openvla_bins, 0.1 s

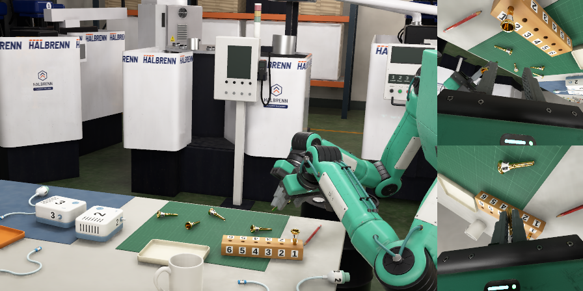R 172 173 1633, -45 85 -25, 80 51 30, 7. L 189 155 1488, -29 57 76, -90 9 -42, 42. Base. Camera 647, 3 -97 -24

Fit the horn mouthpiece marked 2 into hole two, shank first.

126 128 122 120 135 118 0 125 124 128 130 140 132 98 128 128 128
